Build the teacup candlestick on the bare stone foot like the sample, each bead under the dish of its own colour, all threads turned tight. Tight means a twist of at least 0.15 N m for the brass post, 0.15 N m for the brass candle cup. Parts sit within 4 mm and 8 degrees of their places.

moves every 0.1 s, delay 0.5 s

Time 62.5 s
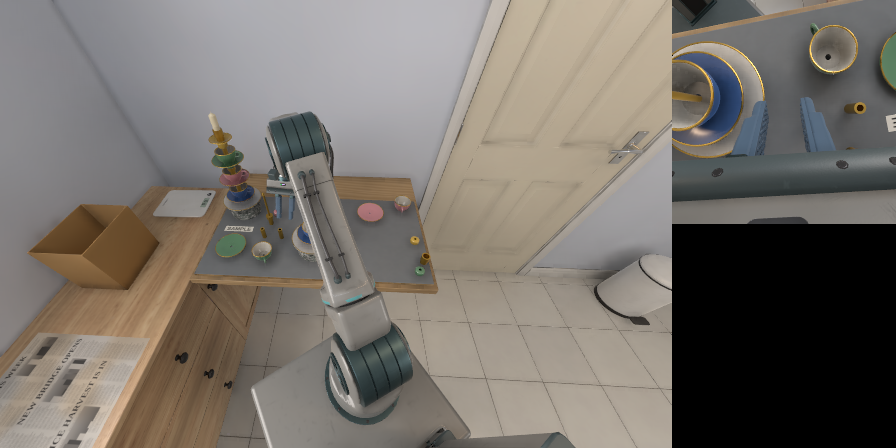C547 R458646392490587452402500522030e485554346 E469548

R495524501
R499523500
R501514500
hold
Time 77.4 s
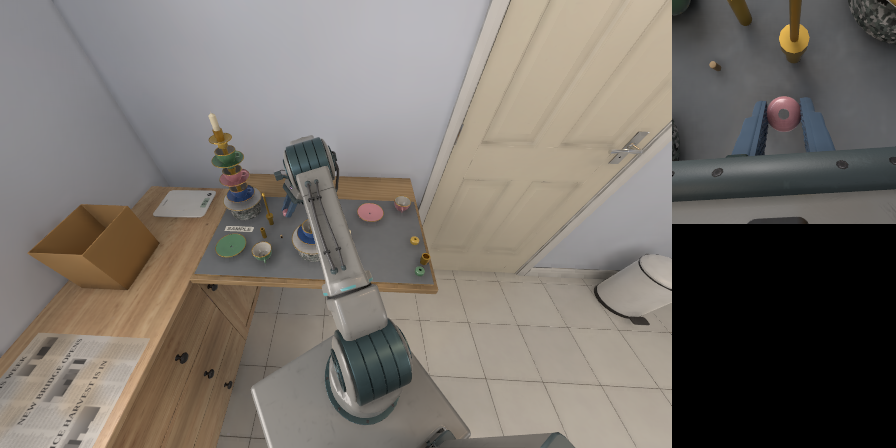C547 R454666418457587474448500586029e489570358 E469548

R528457466499494499500
R527457465500494500500
R527460467500495500500
R523472472500496500500
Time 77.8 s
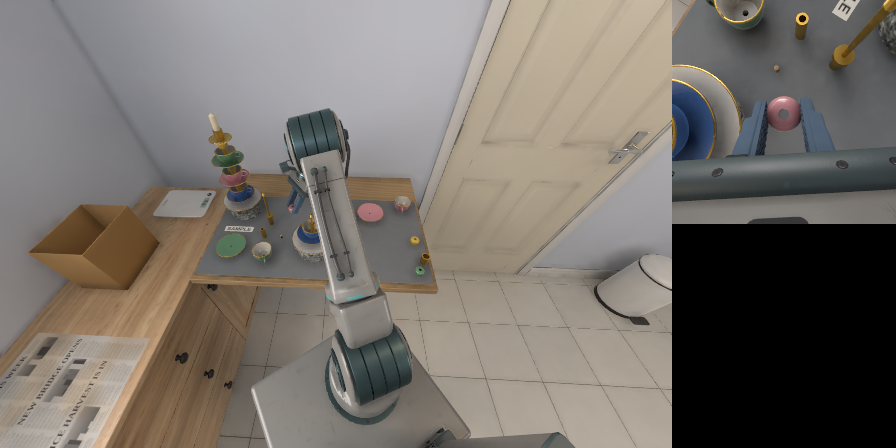C547 R464648405459587472443499582029e494551347 E469548

R517488479499497500500
R509506489
R504516496
R501514500
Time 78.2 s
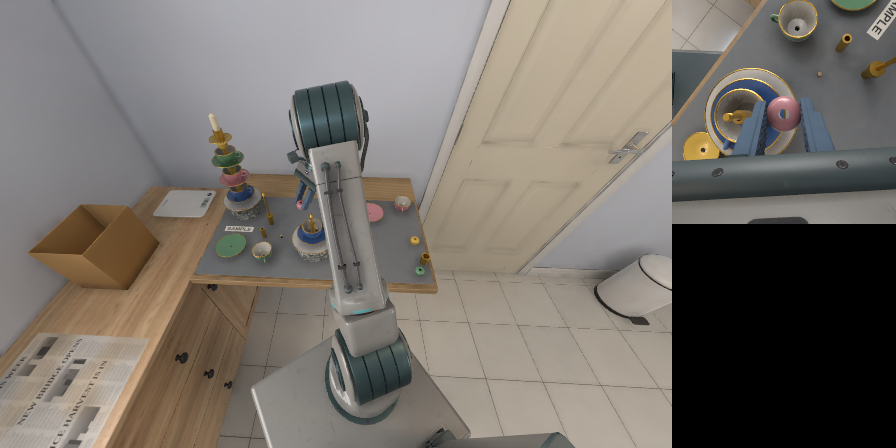C547 R476629389462587469436499577029e501534329 E469548

R500506500
hold
R500500500
hold
